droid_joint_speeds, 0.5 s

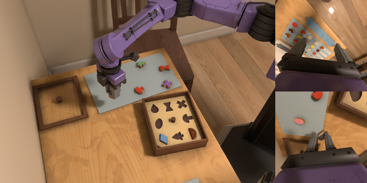R joints 104 80 77 78 -52 -111 45, 484 -570 896, 1 0 -100, 20 98 0, 26. L joints 132 -9 36 53 9 -99 64, 581 4 1028, 0 0 -100, 0 100 0, 94. Torso joints 668. Base. Camera 921 -141 1694, -49 -36 -80, -59 80 0

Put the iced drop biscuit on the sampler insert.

[0.04, 0.15, -0.01, 0.46, 0.00, -0.04, -0.69, 0.78, 0.00, 0.00, 0.00, 0.00, 0.00, 0.00, 0.00, 0.00, 0.000, 0.000, 0.000, 0.000]
